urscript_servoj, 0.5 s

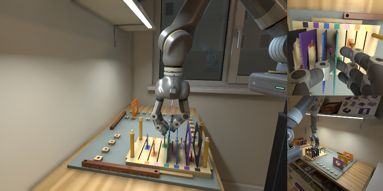R joints 14 37 31 114 -45 44 42, 542 95 140, 1 -4 -100, 97 -24 2, 0, tips 0 -10 175, 30 18 178, 0 10 176, -30 18 178. Torso joints 834. Base. Camera 652 612 361, -3 -98 -21, -100 3 1
servoj([0.2381, 0.6440, 0.5437, 1.9911, -0.7935, 0.7759, 0.7399])
rq_move(255)
set_thumb([0.000, -0.010, 0.175])
set_index([0.030, 0.018, 0.178])
set_middle([0.000, 0.010, 0.176])
set_ring([-0.030, 0.018, 0.178])
set_torso([0.834])
set_base([0.000, 0.000, 0.0000])

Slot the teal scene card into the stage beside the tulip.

servoj([0.2560, 0.6505, 0.5436, 2.0079, -0.7873, 0.7344, 0.7440])
set_thumb([0.000, -0.009, 0.173])
set_middle([0.000, 0.007, 0.172])
set_base([0.000, 0.000, -0.0003])
